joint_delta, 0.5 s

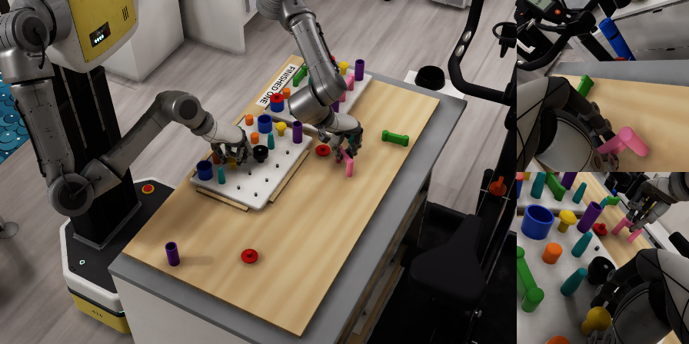R joints 25 28 -57 125 12 -81 42, 489 -27 890, 0 0 -100, 85 53 1, 22, tips 15 30 133, 26 68 135, 6 68 134, -11 46 61. L joints 72 25 -75 56 -136 85 -76, 747 130 888, 0 0 -100, -59 -80 0, 9, tips 16 -35 134, 25 -61 136, 6 -60 135, -11 -45 62. Torso joints 805. Base. Camera 1244 -1077 2190, -37 58 -72, 87 50 -5

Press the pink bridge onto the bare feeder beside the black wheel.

R491501495478495523495478t505543481i496477491m499478490r500501499 L500497501491500497495491t500486496i499508497m500507497r500499499 T499 B500500500
